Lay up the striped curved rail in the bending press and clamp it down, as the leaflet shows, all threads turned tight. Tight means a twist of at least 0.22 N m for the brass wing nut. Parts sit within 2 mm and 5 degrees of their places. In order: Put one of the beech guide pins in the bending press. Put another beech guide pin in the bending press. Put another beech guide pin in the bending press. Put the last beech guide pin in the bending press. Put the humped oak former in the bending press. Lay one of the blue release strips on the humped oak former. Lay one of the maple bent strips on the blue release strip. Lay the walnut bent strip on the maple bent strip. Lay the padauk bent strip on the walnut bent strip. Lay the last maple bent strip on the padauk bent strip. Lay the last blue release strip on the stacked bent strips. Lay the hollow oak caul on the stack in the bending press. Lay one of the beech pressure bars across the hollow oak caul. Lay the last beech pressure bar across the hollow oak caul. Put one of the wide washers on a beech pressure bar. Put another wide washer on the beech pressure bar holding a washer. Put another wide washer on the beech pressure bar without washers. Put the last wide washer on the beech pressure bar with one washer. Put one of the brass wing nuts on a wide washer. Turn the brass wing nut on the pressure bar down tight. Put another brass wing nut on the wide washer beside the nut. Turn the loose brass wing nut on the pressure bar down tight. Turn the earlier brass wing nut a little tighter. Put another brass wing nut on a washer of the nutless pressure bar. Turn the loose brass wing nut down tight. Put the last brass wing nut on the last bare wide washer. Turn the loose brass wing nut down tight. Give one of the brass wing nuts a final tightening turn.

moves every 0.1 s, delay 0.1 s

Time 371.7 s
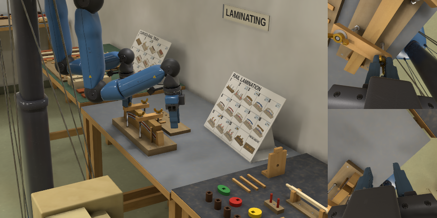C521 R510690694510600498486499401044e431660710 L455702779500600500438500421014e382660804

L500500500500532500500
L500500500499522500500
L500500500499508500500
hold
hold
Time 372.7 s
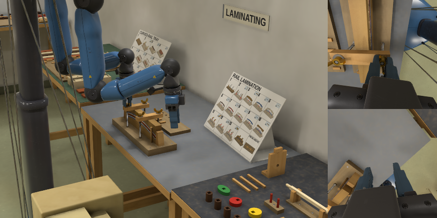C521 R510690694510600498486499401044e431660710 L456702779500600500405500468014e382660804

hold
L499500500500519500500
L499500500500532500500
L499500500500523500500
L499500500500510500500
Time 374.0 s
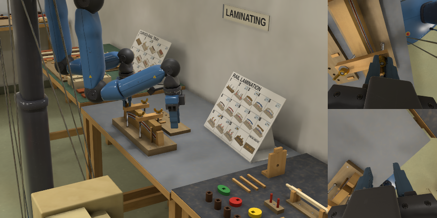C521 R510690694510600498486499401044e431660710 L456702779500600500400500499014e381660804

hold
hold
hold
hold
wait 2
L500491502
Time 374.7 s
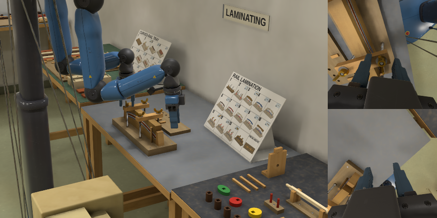C521 R510690694510600498486499401044e431660710 L455702779500600500400500501044e381660804

L499483504499500499500
L497480508498500495500
L495479513498500492500
L492476517498500491500
L487474518499500491500
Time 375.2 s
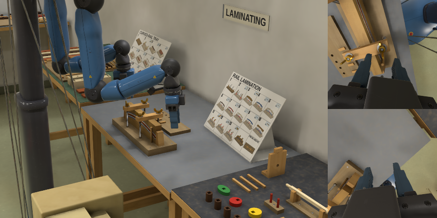C521 R510690694510600498486500401044e431660710 L454692784508600497400508500044e378661805

L481472516499500491500
L478471513499500492500
L482478508499500494500
L488487504
L494494501500500499500
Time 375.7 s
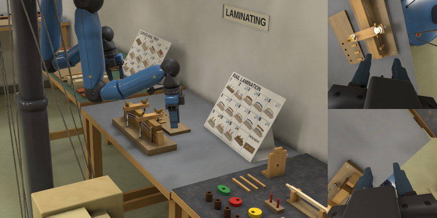C521 R510690694510599498486499401044e431660710 L444678791523597495403523500044e363660809

hold
L500500500
hold
hold
hold
hold
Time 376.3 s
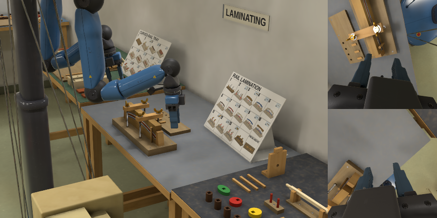C521 R510690694510600498486499401044e431660710 L443677791523597495403523500044e361659809

hold
hold
hold
hold
hold
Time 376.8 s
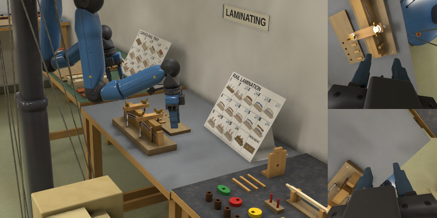C521 R510690694510600498486499401044e431660710 L443677791523597495403523500044e361659809

hold
hold
hold
hold
hold
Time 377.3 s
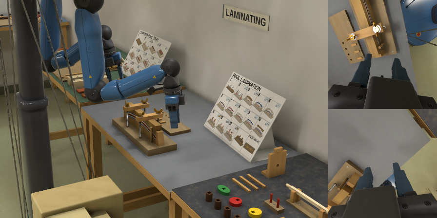C521 R510690694510600498486499401044e431660710 L443677791523597495403523500044e361659809

done
